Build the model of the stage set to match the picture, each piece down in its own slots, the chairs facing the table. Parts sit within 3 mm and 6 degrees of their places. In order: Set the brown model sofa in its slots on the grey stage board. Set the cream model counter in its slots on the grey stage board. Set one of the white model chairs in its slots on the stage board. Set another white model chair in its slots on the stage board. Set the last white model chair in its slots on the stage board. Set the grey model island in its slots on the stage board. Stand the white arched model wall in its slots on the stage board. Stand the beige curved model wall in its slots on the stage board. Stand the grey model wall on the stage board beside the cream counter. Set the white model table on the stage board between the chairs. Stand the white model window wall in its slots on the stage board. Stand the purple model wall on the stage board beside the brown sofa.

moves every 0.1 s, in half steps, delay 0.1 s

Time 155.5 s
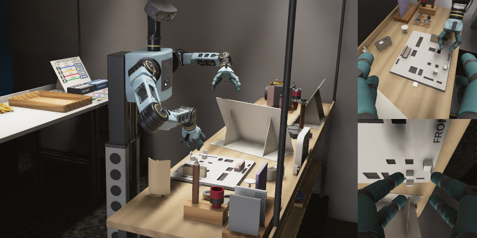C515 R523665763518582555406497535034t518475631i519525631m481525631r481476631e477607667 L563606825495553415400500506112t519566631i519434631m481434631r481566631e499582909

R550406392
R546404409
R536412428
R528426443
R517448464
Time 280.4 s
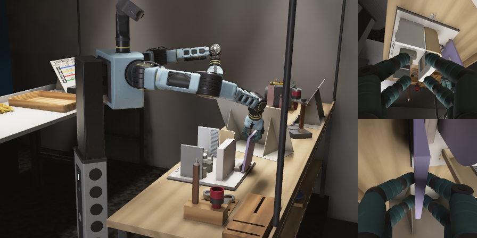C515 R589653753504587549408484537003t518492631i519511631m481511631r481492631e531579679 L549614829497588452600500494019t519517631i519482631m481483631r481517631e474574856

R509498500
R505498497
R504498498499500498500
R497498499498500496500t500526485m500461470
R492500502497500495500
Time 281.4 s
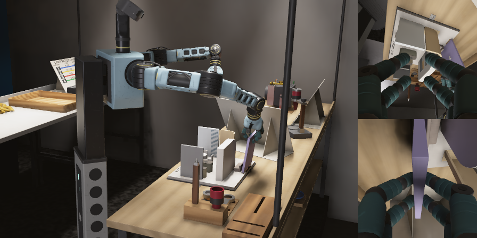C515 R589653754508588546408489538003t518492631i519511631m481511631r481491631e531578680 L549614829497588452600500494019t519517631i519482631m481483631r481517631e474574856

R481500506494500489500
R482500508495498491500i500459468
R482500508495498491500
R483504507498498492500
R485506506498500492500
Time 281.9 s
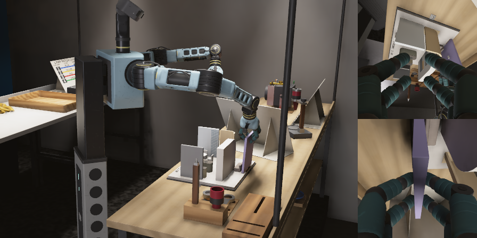C515 R586654755513589544408495538003t518492631i519511631m481511631r481492631e530576678 L549614829497588452600500494019t519517631i519482631m481483631r481517631e474574856

R487504505
hold
hold
hold
hold
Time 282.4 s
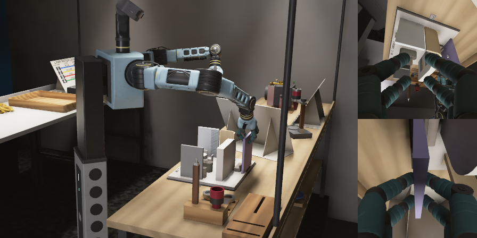C515 R584655756516589543407498538003t518492631i519511631m481511631r481491631e530576678 L549614829497588452600500494019t519517631i519482631m481483631r481517631e474574856

Rt500516492i500472484m500474484r500525485
R496498502t500503499i500495498m500495498r500505498
Rt500498500i500502500m500502500r500498500
Rt500496500i500504500m500504500r500496500
R498498501t500492500i500507500m500507500r500492500
R498494501t500478499i500520499m500521499r500478499
R495480496t500474500i500524500m500525500r500474500
R492462490t500480500i500519500m500519500
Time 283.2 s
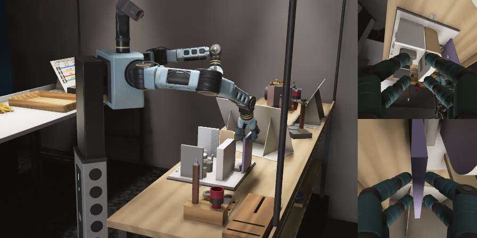C515 R584655756516589543407498538022t518481631i519520632m481520631r481482631e530576678 L549614829497588452600500494019t519517631i519482631m481483631r481517631e474574856

R489436481t500491500r500489500
R487410475m500503500
R489386476e478456464
R490370482
R496372497
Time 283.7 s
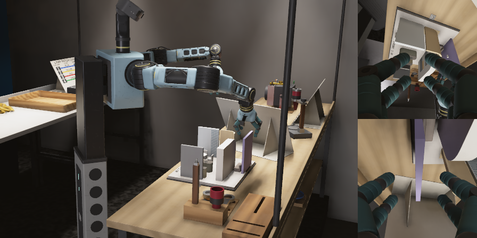C515 R583643753516589543408498538060t518462631i519538632m481538631r481463631e527571672 L549614829497588452600500494019t519517631i519482631m481483631r481517631e474574856

R500382512
R504404523
R506426528
R505454522
hold
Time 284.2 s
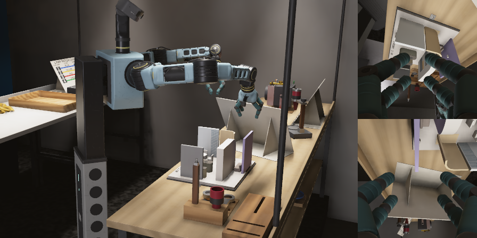C515 R584622754516589543407498538060t518462631i519538632m481538631r481462631e526564672 L549614829497588452600500494019t519517631i519482631m481483631r481517631e474574856

R498488505
hold
hold
hold
hold
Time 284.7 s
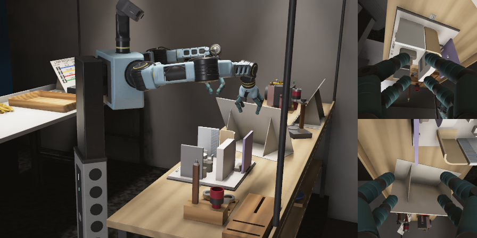C515 R584619756516589543407498538060t518462631i519538632m481538631r481462631e527563673 L549614829497588452600500494019t519517631i519482631m481483631r481517631e474574856

hold
R497500499
hold
hold
hold
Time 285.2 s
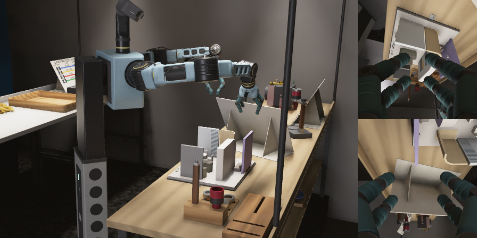C515 R584619756516589543407498538060t518462631i519538632m481538631r481462631e527563673 L549614829497588452600500494019t519517631i519482631m481483631r481517631e474574856

hold
hold
hold
hold
hold
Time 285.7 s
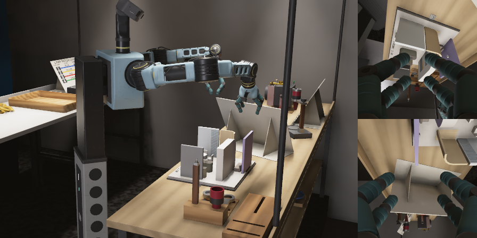C515 R584619756516589543407498538060t518462631i519538632m481538631r481462631e527563673 L549614829497588452600500494019t519517631i519482631m481483631r481517631e474574856

done
